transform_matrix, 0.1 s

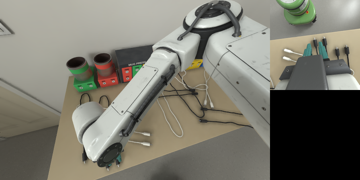R 521 256 68, -37 -2 -93, -7 100 0, 27. Base. Head -14 54. Camera 512 177 498, 56 -15 -81, -25 -97 0
matrix: -0.925 -0.069 -0.373 0.521 -0.065 0.998 -0.023 0.256 0.374 0.003 -0.927 0.068; gripper: 0.027
base: 0.000 0.000 0.000
head: -0.252 0.949

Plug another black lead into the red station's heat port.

matrix: -0.924 -0.077 -0.374 0.520 -0.072 0.997 -0.027 0.256 0.375 0.002 -0.927 0.042
head: -0.254 0.950
